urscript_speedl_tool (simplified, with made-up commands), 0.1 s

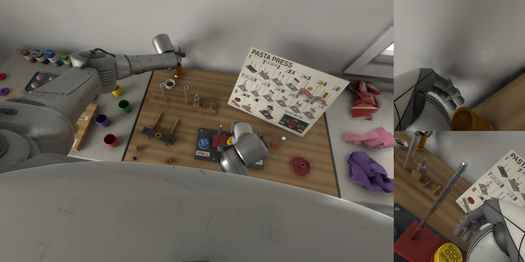R 161 658 253, 1 100 0, 15 0 99, 58, tips 13 13 134, 26 88 136, 7 88 135, -11 44 71. L -113 700 729, 0 100 0, -15 0 -99, 61, tips 12 -12 134, 26 -90 135, 7 -90 135, -11 -43 72. Base. Head 9 66. Camera 1583, 0 91 41, 100 0 0

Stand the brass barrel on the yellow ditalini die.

right: speedl(in_tool([0.000, -0.003, -0.002, 0.00, 0.00, 0.00]), a=5)
right: rq_move(112)
right: set_thumb([0.000, 0.000, 0.000])
right: set_index([0.000, 0.000, 0.000])
right: set_middle([0.000, 0.000, 0.000])
right: set_ring([0.000, 0.000, 0.000])
left: speedl(in_tool([0.000, -0.003, 0.030, 0.00, 0.00, 0.00]), a=5)
left: rq_move(115)
left: set_thumb([0.004, -0.026, 0.000])
left: set_index([0.000, 0.021, 0.003])
left: set_middle([0.002, 0.033, -0.005])
left: set_ring([0.000, 0.000, 0.000])
set_base([0.000, 0.000, 0.00])
set_head([0.00, 0.00])
